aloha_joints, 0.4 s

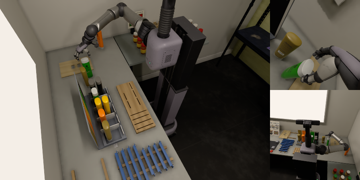R joints 114 80 66 118 -111 -58 43, 489 -260 175, 0 1 -100, 100 3 0, 62, tips 13 2 105, 20 76 106, 5 77 106, -8 34 55. Torso joints 811. Base. Camera 495 666 955, -24 -55 -80, -93 37 1
[1.981, 1.394, 1.154, 2.064, -1.935, -1.021, 0.754, 0.77, 0.013, 0.002, 0.105, 0.020, 0.076, 0.106, 0.005, 0.077, 0.106, -0.008, 0.034, 0.055, 0.811, 0.000, 0.000, 0.000]

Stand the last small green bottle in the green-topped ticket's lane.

[1.930, 1.388, 1.105, 2.064, -2.015, -0.950, 0.807, 0.78, 0.013, 0.001, 0.105, 0.020, 0.077, 0.106, 0.005, 0.077, 0.106, -0.008, 0.034, 0.055, 0.811, 0.000, 0.000, 0.000]
